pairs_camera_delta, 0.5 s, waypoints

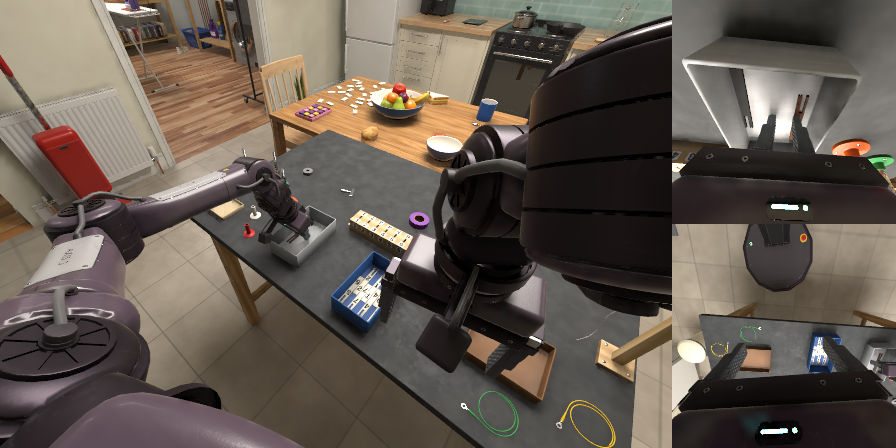R 113 125 322, 0 72 69, -87 -35 36, 110. L -99 28 850, 22 45 86, -80 -42 42, 22. Camera 634, 0 -72 -70

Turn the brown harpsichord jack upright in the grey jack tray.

R: position x=+0 y=+0 z=+0 rotation rx=+0.1 ry=+0.0 rz=+0.0 | L: position x=+12 y=+4 z=+0 rotation rx=-0.2 ry=+0.2 rz=+0.0 grip=-1
